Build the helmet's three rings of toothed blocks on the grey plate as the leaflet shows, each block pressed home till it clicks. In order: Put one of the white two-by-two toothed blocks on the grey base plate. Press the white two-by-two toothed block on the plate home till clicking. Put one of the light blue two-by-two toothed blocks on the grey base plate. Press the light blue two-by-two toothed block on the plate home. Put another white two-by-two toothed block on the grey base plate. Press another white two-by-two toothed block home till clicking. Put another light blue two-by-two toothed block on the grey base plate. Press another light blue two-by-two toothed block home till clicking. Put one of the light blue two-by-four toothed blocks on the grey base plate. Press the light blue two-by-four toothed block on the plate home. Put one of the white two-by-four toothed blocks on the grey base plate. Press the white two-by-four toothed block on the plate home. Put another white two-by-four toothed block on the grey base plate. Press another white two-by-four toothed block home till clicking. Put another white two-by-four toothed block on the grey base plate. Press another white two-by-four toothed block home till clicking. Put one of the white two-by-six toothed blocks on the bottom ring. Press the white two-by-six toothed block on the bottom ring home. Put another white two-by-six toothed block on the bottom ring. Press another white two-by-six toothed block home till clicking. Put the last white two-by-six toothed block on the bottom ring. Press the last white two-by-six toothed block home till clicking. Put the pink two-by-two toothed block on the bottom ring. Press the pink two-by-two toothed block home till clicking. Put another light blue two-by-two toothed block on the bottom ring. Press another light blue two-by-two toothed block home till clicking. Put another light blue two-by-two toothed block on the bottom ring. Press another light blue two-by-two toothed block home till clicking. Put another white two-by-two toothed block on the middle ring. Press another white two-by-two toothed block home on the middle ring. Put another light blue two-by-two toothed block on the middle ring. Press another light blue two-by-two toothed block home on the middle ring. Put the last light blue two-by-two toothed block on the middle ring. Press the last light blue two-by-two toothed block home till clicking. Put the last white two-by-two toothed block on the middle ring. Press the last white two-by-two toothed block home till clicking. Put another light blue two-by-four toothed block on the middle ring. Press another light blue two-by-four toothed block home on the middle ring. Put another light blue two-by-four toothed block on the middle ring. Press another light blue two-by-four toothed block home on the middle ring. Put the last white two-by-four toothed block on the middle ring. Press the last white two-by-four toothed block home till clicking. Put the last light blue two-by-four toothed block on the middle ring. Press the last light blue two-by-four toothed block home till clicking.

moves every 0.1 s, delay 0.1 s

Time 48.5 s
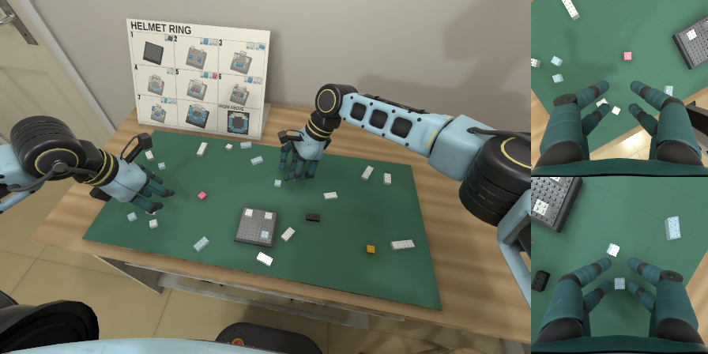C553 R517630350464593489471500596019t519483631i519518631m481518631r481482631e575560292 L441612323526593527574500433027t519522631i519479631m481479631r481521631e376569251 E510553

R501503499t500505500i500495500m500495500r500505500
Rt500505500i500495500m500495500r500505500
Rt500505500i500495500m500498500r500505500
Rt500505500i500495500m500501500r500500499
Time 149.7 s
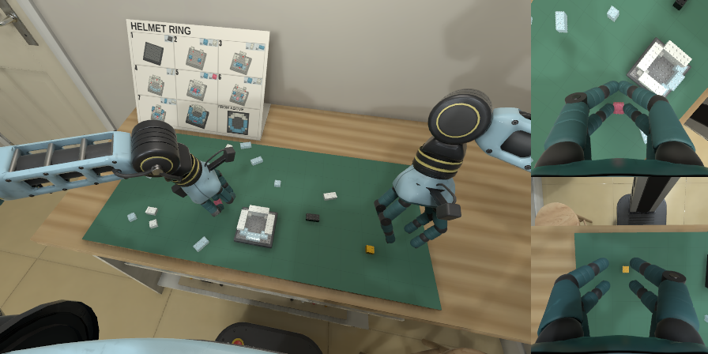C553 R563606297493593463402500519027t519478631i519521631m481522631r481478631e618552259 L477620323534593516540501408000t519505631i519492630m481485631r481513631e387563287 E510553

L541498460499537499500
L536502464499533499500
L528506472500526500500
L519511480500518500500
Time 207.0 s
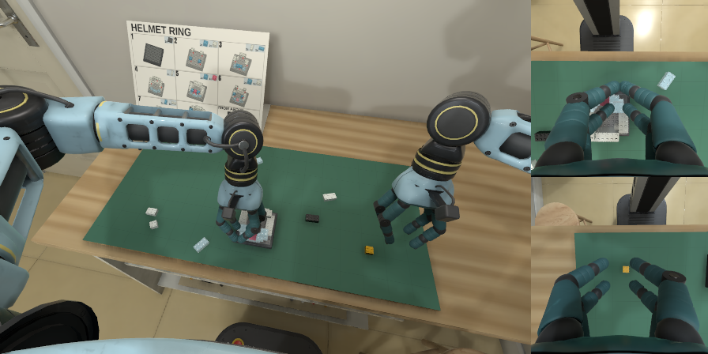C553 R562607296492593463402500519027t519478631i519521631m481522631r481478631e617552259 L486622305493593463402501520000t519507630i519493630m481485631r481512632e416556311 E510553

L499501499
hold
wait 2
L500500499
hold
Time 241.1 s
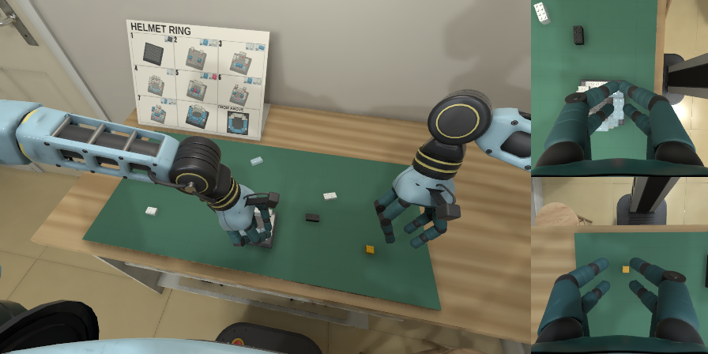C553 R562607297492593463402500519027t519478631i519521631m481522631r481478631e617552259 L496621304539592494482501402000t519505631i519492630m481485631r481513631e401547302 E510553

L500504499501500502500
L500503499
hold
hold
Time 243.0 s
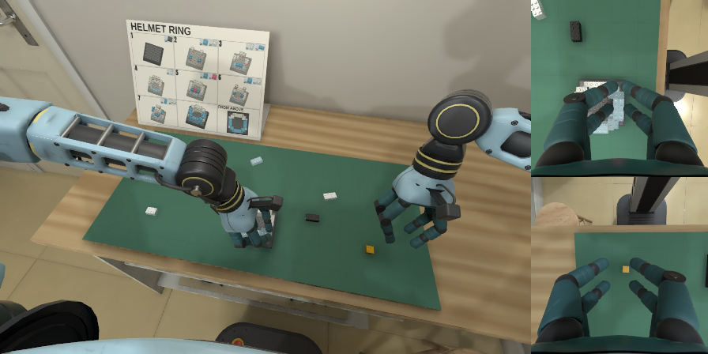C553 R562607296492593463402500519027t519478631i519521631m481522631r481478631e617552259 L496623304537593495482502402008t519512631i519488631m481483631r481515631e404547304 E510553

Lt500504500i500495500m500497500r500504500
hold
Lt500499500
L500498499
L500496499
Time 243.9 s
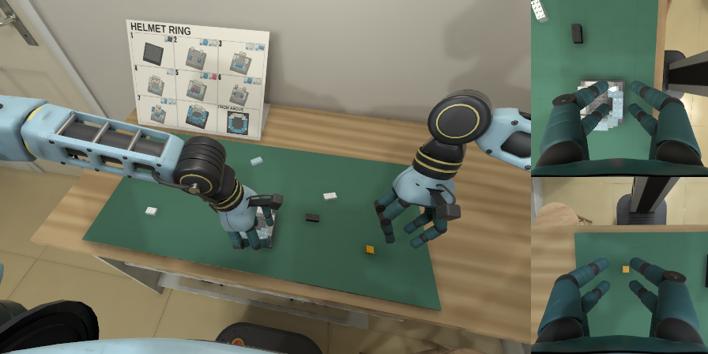C553 R562607296492593463402500519027t519478631i519521631m481522631r481478631e617552259 L496620304537593495482502402027t519522631i519478631m481478631r481521631e403547304 E510553

L497497484
L497501486498500500500
L498504491
L499506496
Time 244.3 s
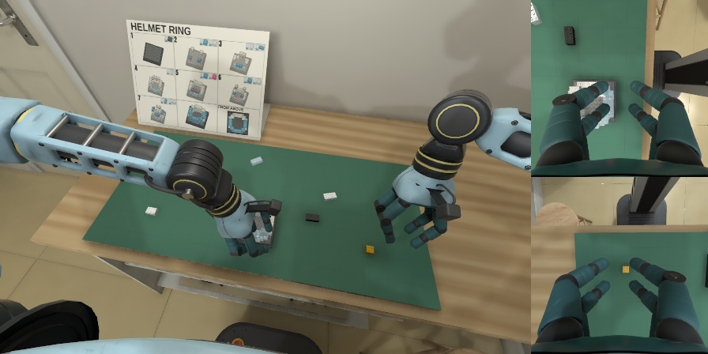C553 R563607297492593463402500519027t519478631i519521631m481522631r481478631e618552259 L495619299537593493481500402027t519522631i519478631m481478631r481521631e402546303 E510553

L500510498e505500503
L501514500e506503504
L501516500
hold
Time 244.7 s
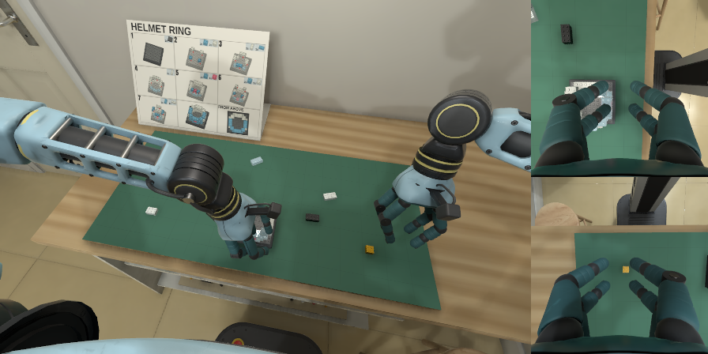C553 R563607297492593464402500519027t519478631i519521631m481522631r481478631e617552260 L496621300537593494481501402027t519522631i519478631m481480629r481521631e402546304 E510553

Lm500497504
Lm500496505
Lm500495506
Lm500494507
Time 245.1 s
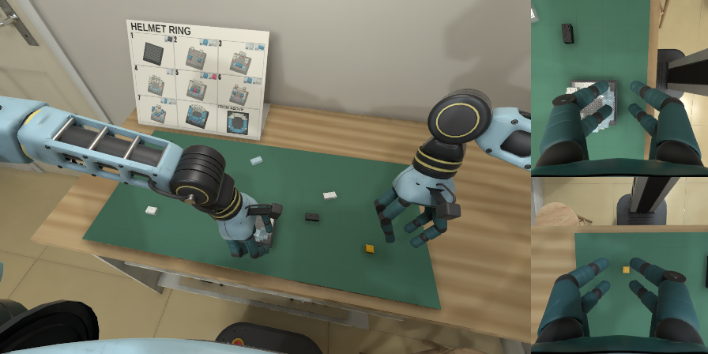C553 R562607297492593464402499519027t519478631i519521631m481522631r481478631e617552260 L496621300536593495481503402027t519522631i519478631m481482627r481521631e403546304 E510553

L499510497m500493507
L499502497m500492507
L502493499m500491506
L514485508497497499500m500491506
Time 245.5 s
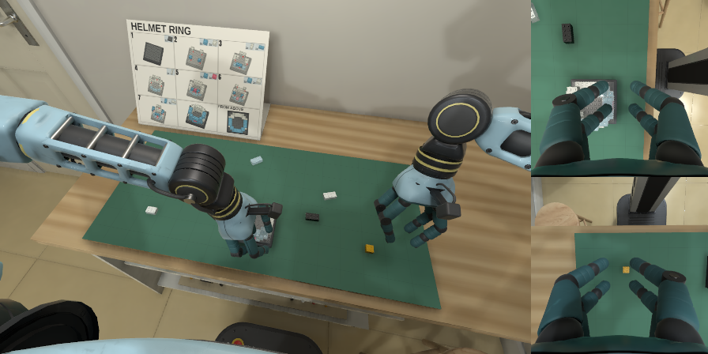C553 R563606297492593464402500519027t519478631i519521631m481522631r481478631e617552260 L495620300536593495481502402027t519522631i519478631m481481631r481521631e403546304 E510553

L529478519498494499500m500491504
L546481531499491499500m500494501
L558489539499488499500m500502497e553493525
L565499545500486499500m500505496
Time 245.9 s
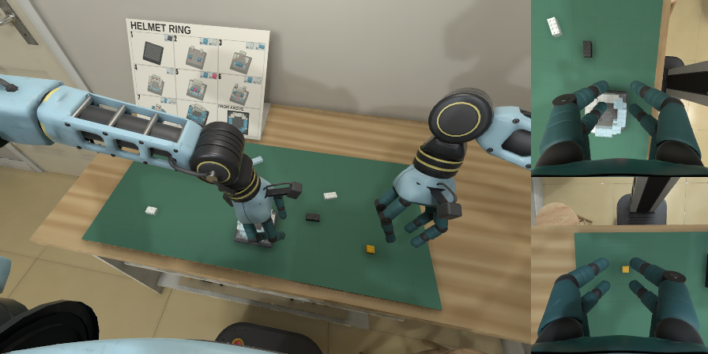C553 R563606297493593463402500519027t519478631i519521631m481522631r481478631e618552259 L506615306536593496488500401027t519522631i519478631m481473635r481521631e410543307 E510553

L567505547500486499500
L567511548501486499500
L565515546501486499500
L559518541502487499500
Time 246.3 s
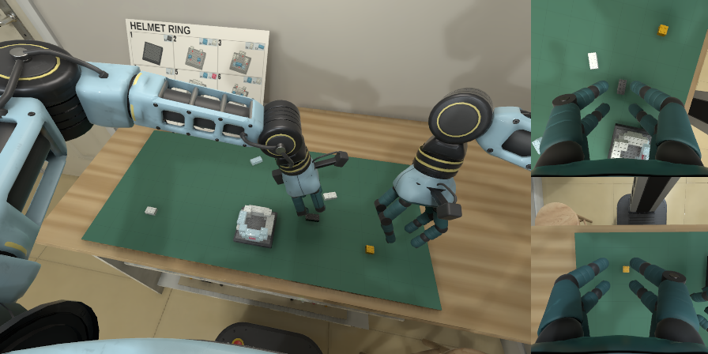C553 R562606296493593463402500519027t519478631i519521631m481522631r481478631e617552259 L528617322536593500504498400027t519522631i519478631m481478631r481521631e431545314 E510553

L549520534502489499500
L534521524502492498500
L519519515502495498500
L508515507
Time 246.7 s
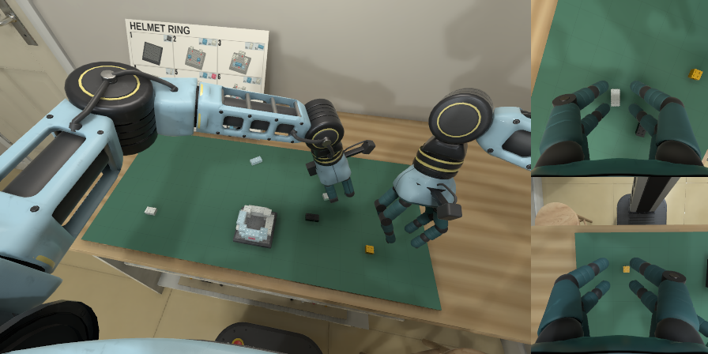C553 R562606296492593464402500519027t519478631i519521631m481522631r481478631e617552259 L544624333536593504515498401027t519522631i519478631m481478631r481521631e450551315 E510553

L502510503
hold
hold
L499500499
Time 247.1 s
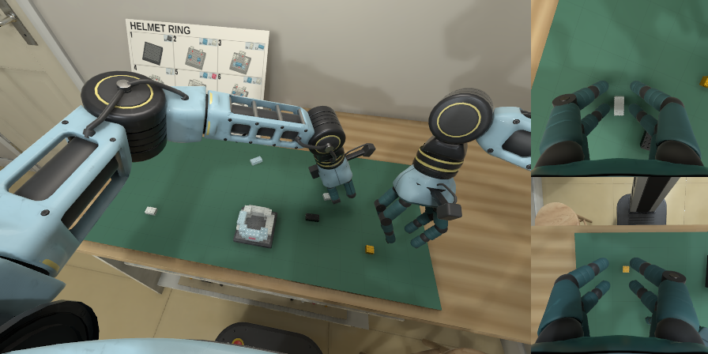C553 R562606296492593464402500519027t519478631i519521631m481522631r481478631e617552259 L546627335537593506517500401027t519522631i519478631m481478631r481521631e454554314 E510553

hold
hold
L499506499t500494500i500505500m500506500r500495500
L499511499500501500500
L498512499t500494500i500505500r500495500
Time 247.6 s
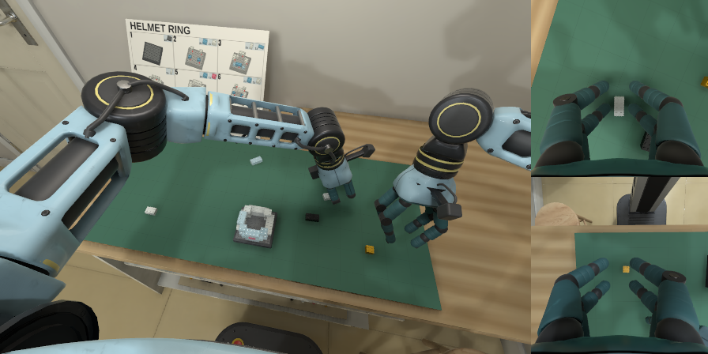C553 R562606296492593463402499519027t519478631i519521631m481522631r481478631e617552259 L546628335537593506517500401023t519519631i519480631m481481631r481519631e454554314 E510553

L498508499t500494500i500505500m500506500r500495500
L498504499t500494500i500505500m500506500r500495500
Lt500494500i500505500m500506500r500495500
Lt500494500i500505500m500500499r500500499
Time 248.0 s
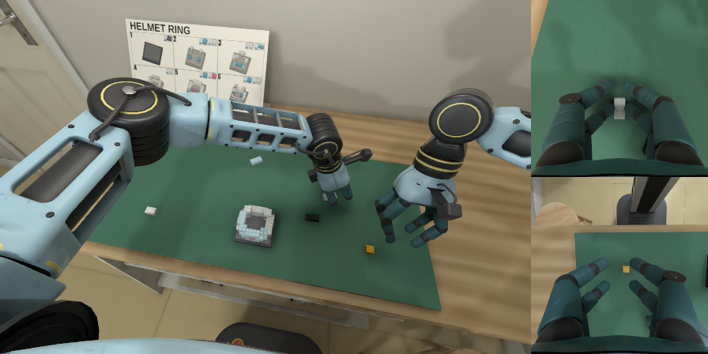C553 R562606296492593463402499519027t519478631i519521631m481522631r481478631e617552259 L545631335537593506516500401009t519511631i519486631m481486632r481515632e454556314 E510553

Lt500494500i500505500m500500499r500500499
Li500505500
Li500505500
L499500499i500506500
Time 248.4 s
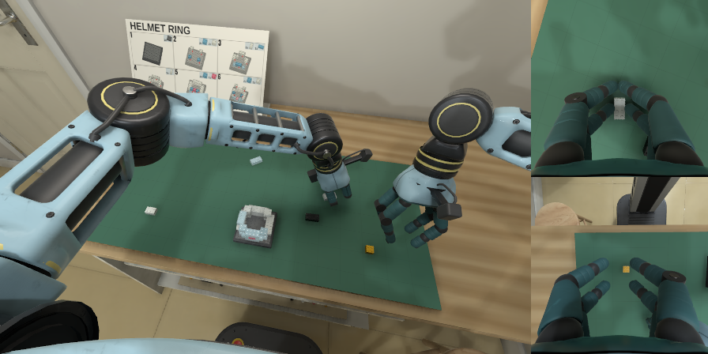C553 R562606296492593463402499519027t519478631i519521631m481522631r481478631e617552259 L545631335537593506516500401000t519505632i519491631m481485631r481515631e454556314 E510553

Lt500496498i500505497m500505498r500495498
hold
Li500504497
Lr500496499
hold
L499498499
L499494499
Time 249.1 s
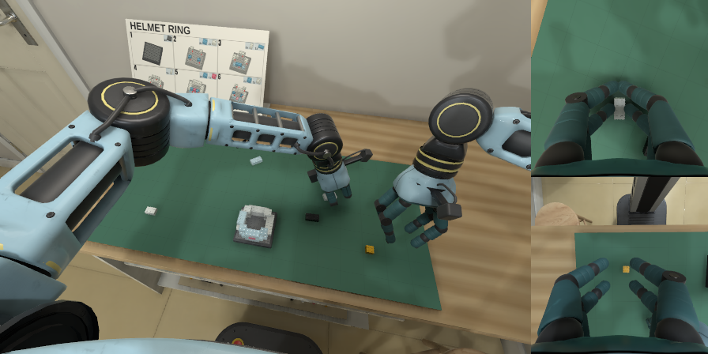C553 R562606296492593463402499519027t519478631i519521631m481522631r481478631e617552259 L545631335537593506516500401000t519504631i519492631m481486631r481515631e454556314 E510553

L497489499500501500500
L494482498
L484477494500503499500
L469474490500506498500i500504498
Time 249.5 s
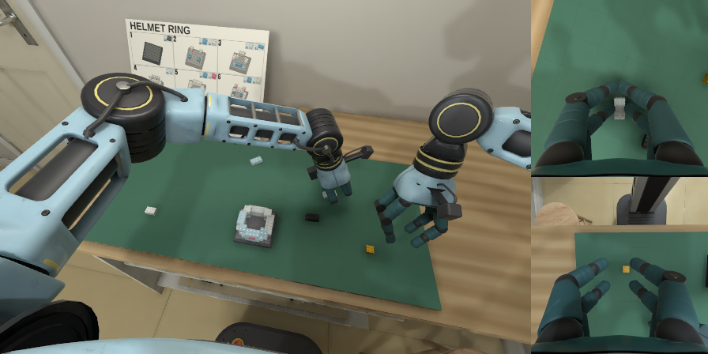C553 R562606296492593463402499519027t519478631i519521631m481522631r481478631e617552259 L544627334537593505515500401000t519504631i519492631m481486630r481515631e453555314 E510553

L452473484500510497500e446481502
L438474480500513496500
L429477477499515496500t500498499
L425481476499516496500
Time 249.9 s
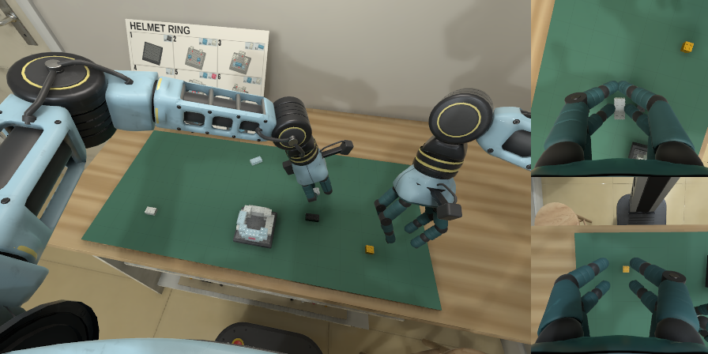C553 R562606296492593463402499519027t519478631i519521631m481522631r481478631e617552259 L529618329541591502504501400000t519504631i519491631m481486630r481515631e437548315 E510553

L428487477499516496500
L435494478498514497500
L449501483498511498500
L465508488498508499500
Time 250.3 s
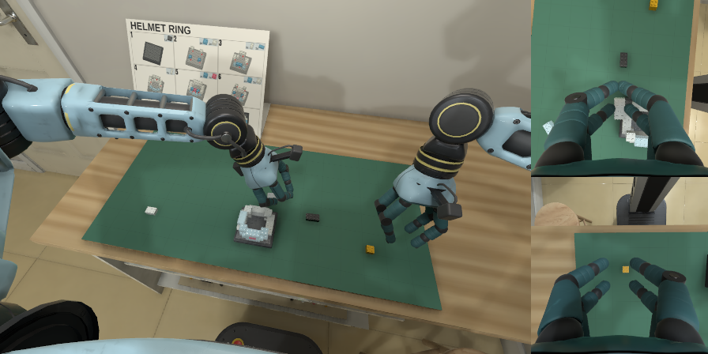C553 R563606296492593463402499519027t519478631i519521631m481522631r481478631e618552259 L506614322545589495487501401000t519504631i519492631m481486630r481515631e411548308 E510553

L480511493i500503499
L491510496
L497507498499501500500
hold
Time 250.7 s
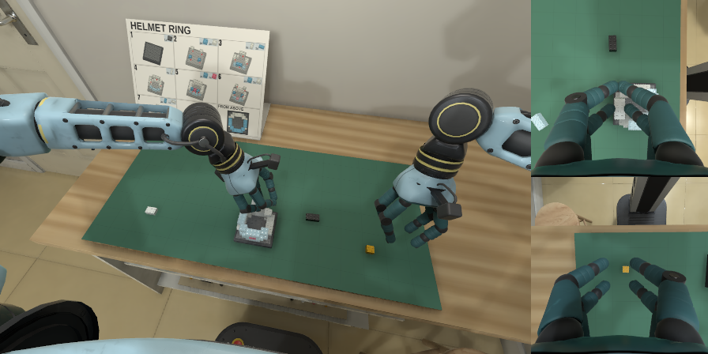C553 R563606296492593463402500519027t519478631i519521631m481522631r481478631e618552259 L499617320546588491482499402000t519504631i519491631m481486630r481515631e403550303 E510553

hold
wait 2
L500500499500501500500
L500501499499501500500
L500503499
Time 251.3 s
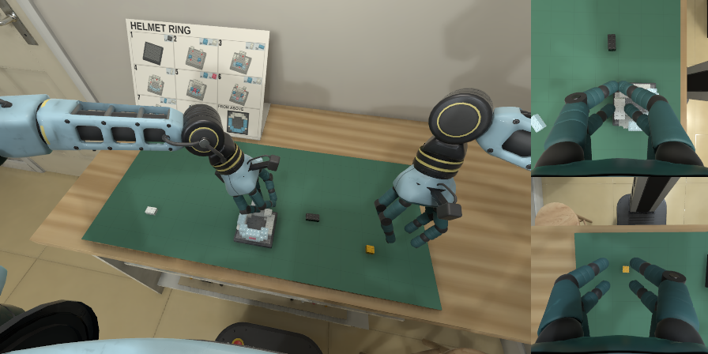C553 R562606296492593463402500519027t519478631i519521631m481522631r481478631e618552259 L499618320546588490481499402000t519504631i519491631m481486630r481515631e403551304 E510553

L500503499499501500500
L499503499
L499502499
L499502499500500501500
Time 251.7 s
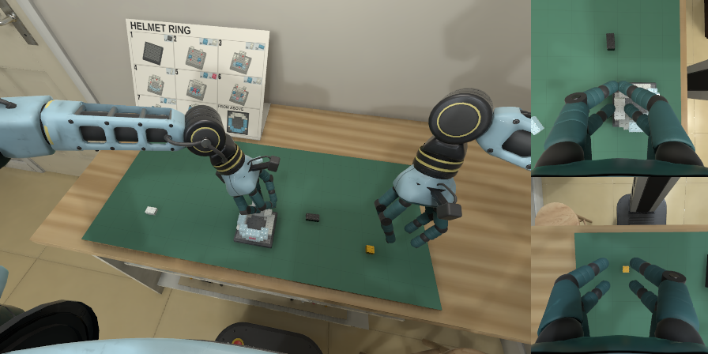C553 R562606296492593463402500519027t519478631i519521631m481522631r481478631e618552259 L499619320546588489480498402000t519504631i519491631m481486630r481515631e403551304 E510553

L499501499501500503500e505496503
L500502499501500506500e509494506
L501502499502500508500
L502504499502500508500
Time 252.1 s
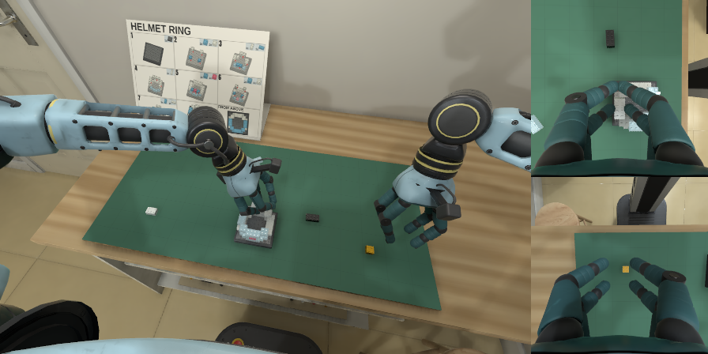C553 R562607296492593463402500519027t519478631i519521631m481522631r481478631e618552259 L499620320542590489480498402000t519504631i519491631m481486630r481515631e404551305 E510553

L502504499501500506500
L501505499
hold
L499502499
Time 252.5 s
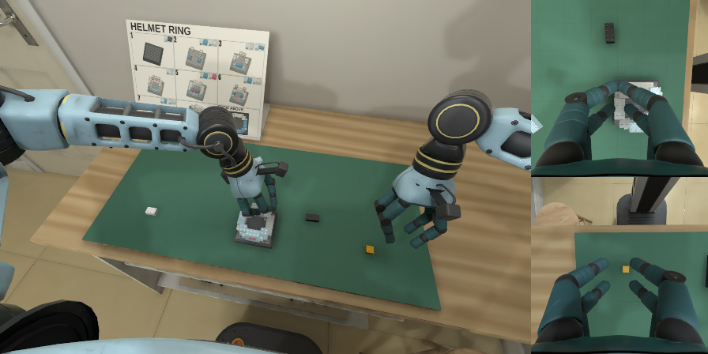C553 R562607296492593463402500519027t519478631i519521631m481522631r481478631e617552259 L499622320536593490480497402000t519504631i519491631m481486630r481515631e408550307 E510553

hold
hold
L500500499
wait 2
L500500499
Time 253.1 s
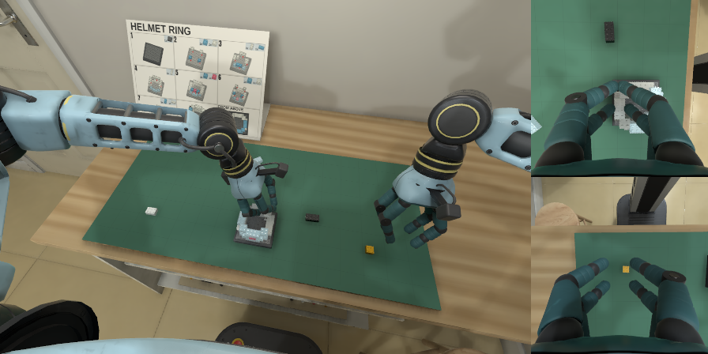C553 R562607296492593463402500519027t519478631i519521631m481522631r481478631e617552259 L499622320536593490480497402000t519504631i519491631m481486630r481515631e408550307 E510553

hold
hold
L499500499
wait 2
L500500499
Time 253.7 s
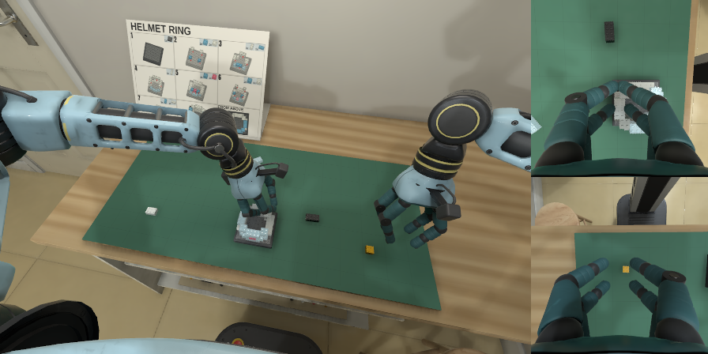C553 R562607296492593463402500519027t519478631i519521631m481522631r481478631e617552259 L499622320536593490480497402000t519504631i519491631m481486630r481515631e408550307 E510553

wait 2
Lt500500499i500502499m500503499r500497499
Lt500508500i500495500m500499500r500501500
Lt500516500i500488500m500494500r500505500
Lt500516500i500486500m500492500r500507500
Lt500511500i500490500
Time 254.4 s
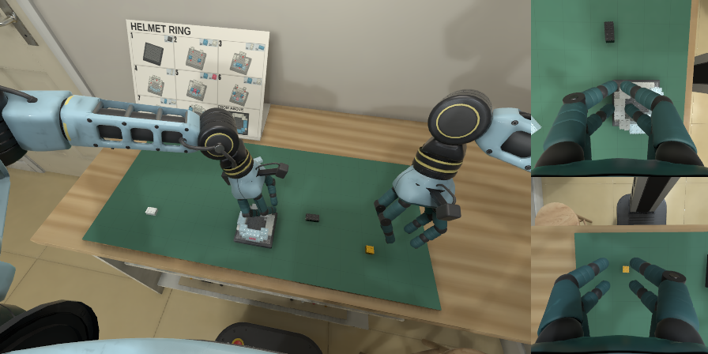C553 R562607296492593463402500519027t519478631i519521631m481522631r481478631e617552259 L500623320536593490480497402008t519512631i519487631m481485631r481516631e408550307 E510553

hold
hold
Lt500499500i500500501
L499498499t500499500i500501500
L499496499
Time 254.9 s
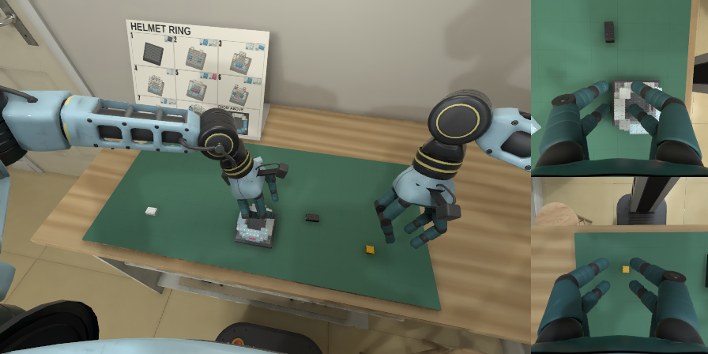C553 R562607296492593463402500519027t519478631i519521631m481522631r481478631e617552259 L500623320536593490480497402028t519522631i519478631m481478631r481522631e408550307 E510553

L500492500
L500489501
L501488506501500500500
L501492512502499500500
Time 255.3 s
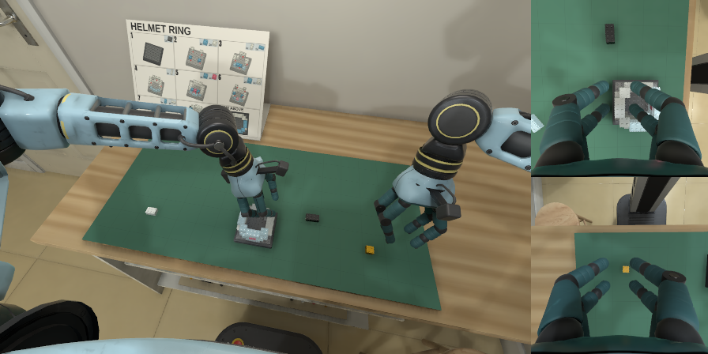C553 R562607296492593463402500519027t519478631i519521631m481522631r481478631e618552259 L500621320536593490480497402027t519522631i519478631m481478631r481522631e408549307 E510553

L502496515
L501501513502499499500
L501504508
L500506503
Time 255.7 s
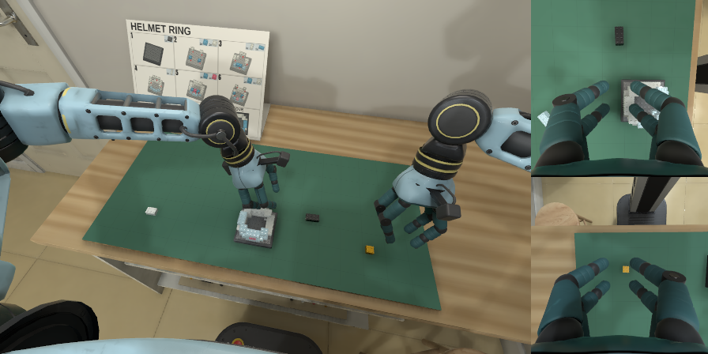C553 R562607296492593463402500519027t519478631i519521631m481522631r481478631e617552259 L500619325536593492481499402027t519522631i519479631m481478631r481522631e409549307 E510553

L500509499
L500514497e504504502
L500515497e504503502
L500515498r500501502
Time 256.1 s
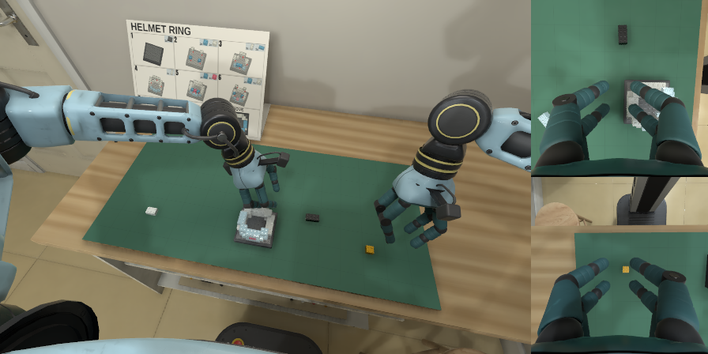C553 R563607297492593464402500519027t519478631i519521631m481522631r481478631e618552260 L501621326537593493481500402027t519522631i519479631m481478631r481520629e410550308 E510553

Lr500504503
Lr500506505
Lr500507506
Lr500508507
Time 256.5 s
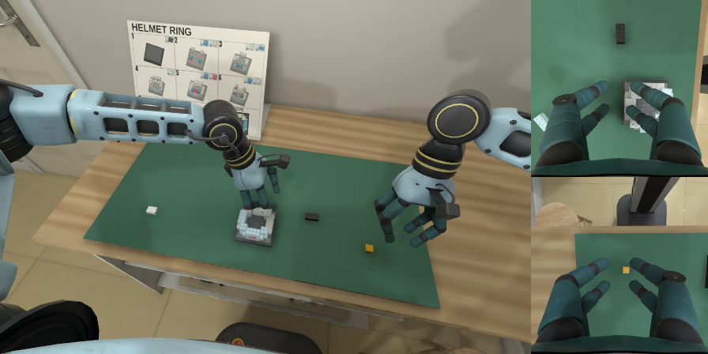C553 R563607297492593464402499519027t519478631i519521631m481522631r481478631e617552261 L501621326536593492481499402027t519522631i519479631m481478631r481517627e410549309 E510553

Lr500509507
L500513501r500510507
L500514501r500511507
Lr500512507
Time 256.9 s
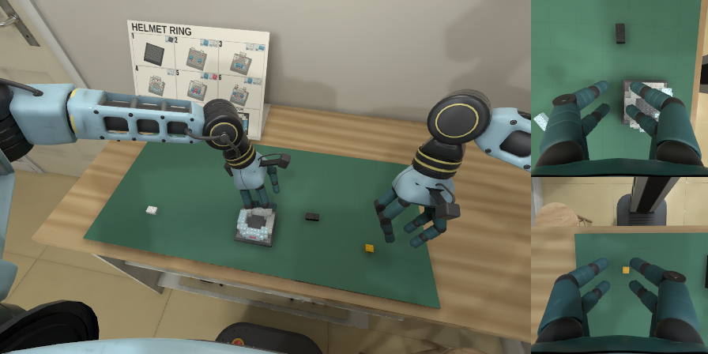C553 R563607297492593464402500519027t519478631i519521631m481522631r481478631e617552261 L501621326536593492481499402027t519522631i519479631m481478631r481517628e411549310 E510553

Lr500513507
Lr500514507
Lr500515507
hold
Lr500516506
L501511501r500517505
L501503501
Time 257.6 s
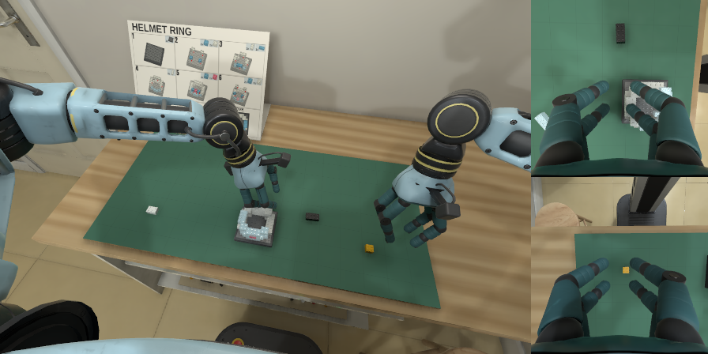C553 R563607297492593464402500519027t519478631i519521631m481522631r481478631e618552261 L501621326535593492481498402027t519522631i519479631m481478631r481518631e411549310 E510553

L500494507502497498500r500518505
L499486519502491498500r500518504
L497484535502483498500r500515503
L495489552501475499500r500502500
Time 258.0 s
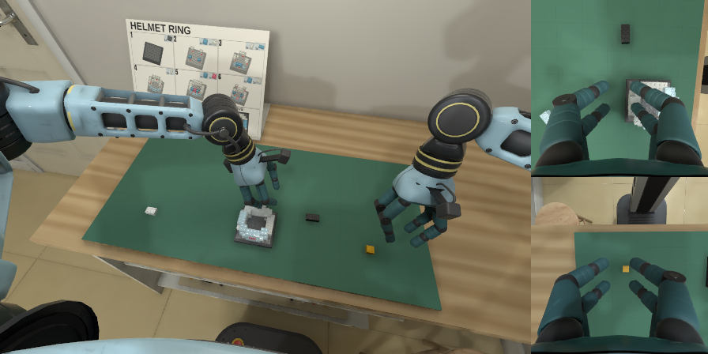C553 R563607297492593463402500519027t519478631i519521631m481522631r481478631e617552259 L500619327536593493484499401027t519522631i519479631m481478631r481529635e410548308 E510553

L493500564501470499500r500490497
L492511570501468500500r500487496e517503508
L492516568501469500500e522504510
L492519559501473500500
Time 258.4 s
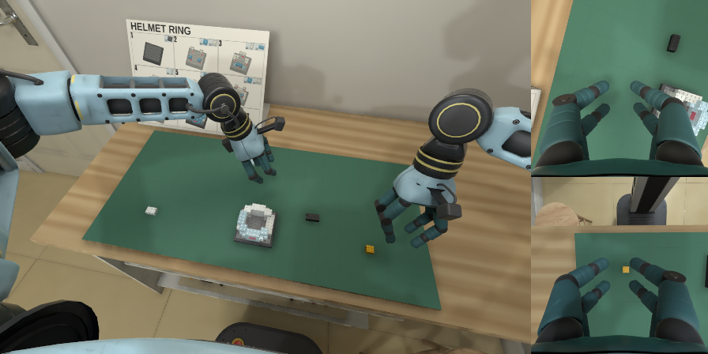C553 R563606296493593464402500519027t519478631i519521631m481522631r481478631e618552259 L499618348537593505515499401027t519522631i519479631m481478631r481527633e413548309 E510553

L494518545501479500500
L496519529502486500500
L498516515502491500500
L498512506
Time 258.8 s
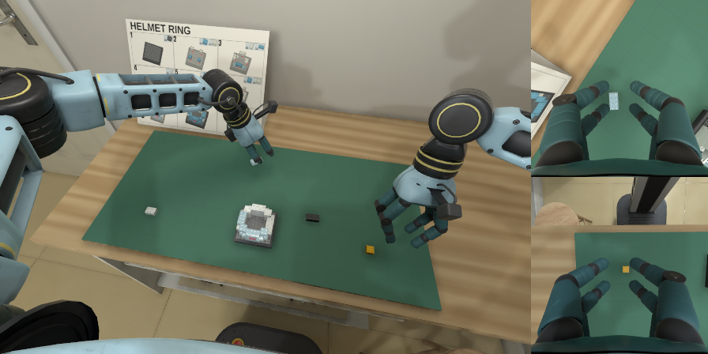C553 R562606296493593464402500519027t519478631i519521631m481522631r481478631e617552259 L497624365534593514540499409027t519522631i519479631m481478631r481522632e420551312 E510553

L499507501
hold
hold
hold
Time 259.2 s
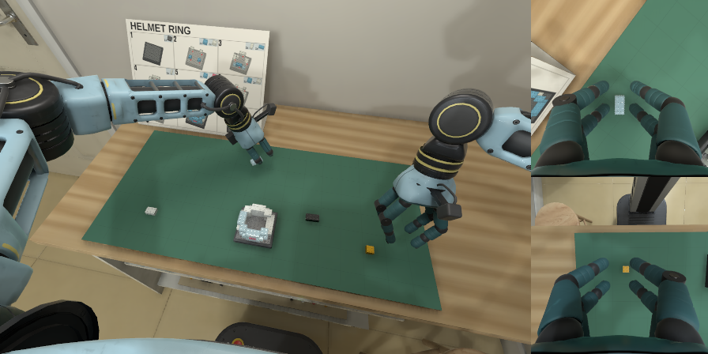C553 R562606296492593463402500519027t519478631i519521631m481522631r481478631e617552259 L497627367534593516544500410027t519522631i519479631m481478631r481522632e421552312 E510553

L500506499t500496500i500504500m500504500r500494499
L500512499
L500513499t500496500i500504500r500494499
L500509499t500496500i500504500m500504500r500495500
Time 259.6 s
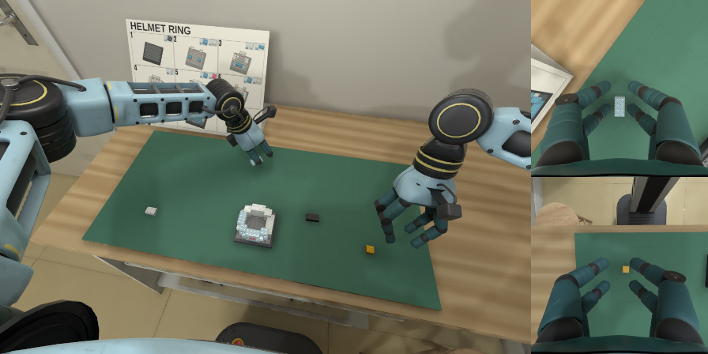C553 R562606296492593463402500519027t519478631i519521631m481522631r481478631e617552259 L497629367534593517544500410020t519518631i519482631m481481631r481518631e421553312 E510553

Lt500496500i500504500r500496500
Lt500496500i500504500m500504500r500496500
Lt500496500i500504500m500504500r500496500
Lt500496500i500504500m500501500r500495500
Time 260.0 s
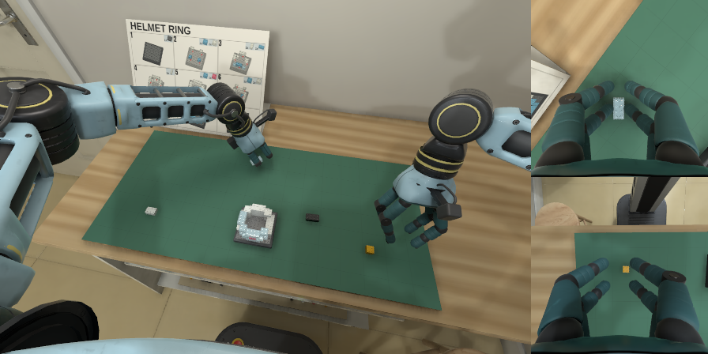C553 R562606296492593463402500519027t519478631i519521631m481522631r481478631e617552259 L497631367534593517544500410011t519514631i519486631m481484631r481514631e421554312 E510553

Lt500496500i500504500m500499500r500501500
Lt500496500i500504500
Lt500496500i500504500m500499500r500501499
Lt500496500i500504500
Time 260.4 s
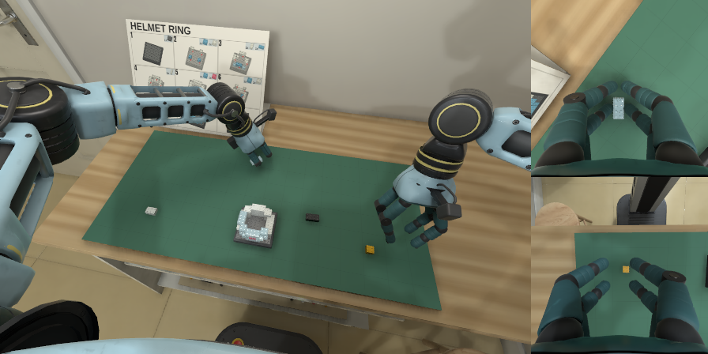C553 R562606296492593463402500519027t519478631i519521631m481522631r481478631e617552259 L497631367534593517544500410002t519509631i519490631m481483631r481514631e421554312 E510553

Li500499500m500501500
Lt500498499i500505498m500506498r500494498
Lt500495497i500510495m500512496r500488496
Lt500493496i500513494m500514495r500486495
